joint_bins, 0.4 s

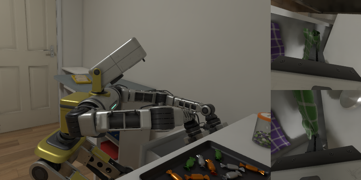R joints 102 4 -110 78 72 -89 24, 558 -52 679, 47 -39 -79, 61 -50 61, 3. L joints 86 23 -84 58 89 -54 83, 677 92 678, 47 -39 -79, 61 -51 61, 3. Torso joints 103. Base. Camera 342 -814 1142, -15 96 -23, 98 18 7

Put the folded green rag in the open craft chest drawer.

122 123 105 120 107 140 137 13 111 115 135 107 127 163 112 10 127 128 128 128
